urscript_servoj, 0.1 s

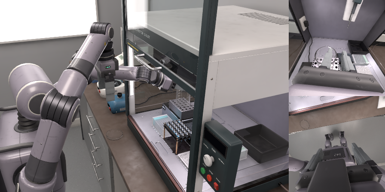R joints 159 6 -117 58 156 -115 50, 333 -76 1320, 0 0 -100, 0 -100 0, 94. L joints 123 2 -120 49 84 -39 -127, 728 51 1215, 91 -13 -38, -14 -99 0, 30. Torso joints 334. Camera 137 -917 1732, 34 83 -45, 93 -38 0
servoj([2.7782, 0.1032, -2.0488, 1.0103, 2.7312, -2.0116, 0.8720]) # right
rq_move(0) # right
servoj([2.1476, 0.0426, -2.1016, 0.8617, 1.4744, -0.6853, -2.2079]) # left
rq_move(172) # left
set_torso([0.334])

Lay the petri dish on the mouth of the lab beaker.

servoj([2.7793, 0.1043, -2.0486, 1.0118, 2.7313, -2.0113, 0.8725]) # right
servoj([2.2263, 0.0909, -2.1277, 1.0226, 1.4006, -0.7074, -2.0629]) # left
